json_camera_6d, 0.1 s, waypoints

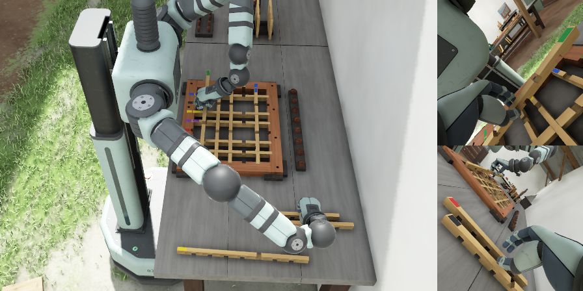R 243 203 1286, 0 42 91, 4 -91 42, 17, tips 13 24 104, 20 54 105, 5 55 106, -8 34 55. L -46 -136 1539, -9 59 80, 99 10 4, 7, tips 12 -30 104, 20 -49 105, 5 -49 105, -8 -36 47. Base. Camera 1160, 1 -65 -76
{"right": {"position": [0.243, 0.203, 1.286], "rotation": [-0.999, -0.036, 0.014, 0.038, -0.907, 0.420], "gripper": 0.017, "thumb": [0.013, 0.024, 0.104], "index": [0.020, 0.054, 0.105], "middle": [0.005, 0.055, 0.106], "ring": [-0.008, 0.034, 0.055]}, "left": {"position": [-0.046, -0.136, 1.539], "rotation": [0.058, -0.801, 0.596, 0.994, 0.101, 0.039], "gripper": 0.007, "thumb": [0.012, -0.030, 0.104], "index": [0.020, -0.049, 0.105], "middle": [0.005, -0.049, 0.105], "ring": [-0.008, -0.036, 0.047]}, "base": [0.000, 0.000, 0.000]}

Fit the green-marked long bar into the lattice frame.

{"right": {"position": [0.243, 0.203, 1.287], "rotation": [-0.999, -0.032, 0.011, 0.034, -0.905, 0.424], "gripper": 0.017, "thumb": [0.012, 0.025, 0.104], "index": [0.020, 0.054, 0.105], "middle": [0.005, 0.054, 0.106], "ring": [-0.008, 0.034, 0.056]}, "left": {"position": [-0.047, -0.135, 1.540], "rotation": [0.032, -0.803, 0.595, 0.995, 0.082, 0.057], "gripper": 0.000, "thumb": [0.015, -0.048, 0.097], "index": [0.019, -0.042, 0.102], "middle": [0.005, -0.039, 0.100], "ring": [-0.008, -0.036, 0.047]}, "base": [0.000, 0.000, 0.000]}
